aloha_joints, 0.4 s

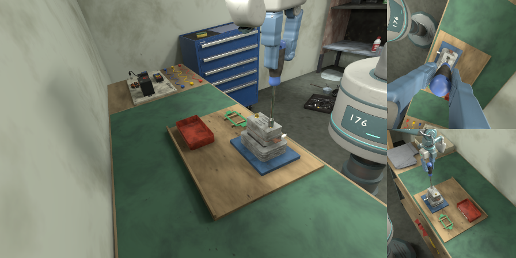R joints 9 15 103 -1 62 78, 518 -83 1160, 0 -1 -100, 100 5 0, 33. Torso joints 243. Base. Camera 862 238 1317, -29 -77 -57, -87 46 -16
[0.165, 0.259, 1.804, -0.011, 1.074, 1.357, 0.36, 0.243, 0.000, 0.000, 0.000]

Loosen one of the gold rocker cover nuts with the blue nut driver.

[0.152, 0.238, 1.832, 0.002, 1.077, 0.398, 0.19, 0.243, 0.000, 0.000, 0.000]
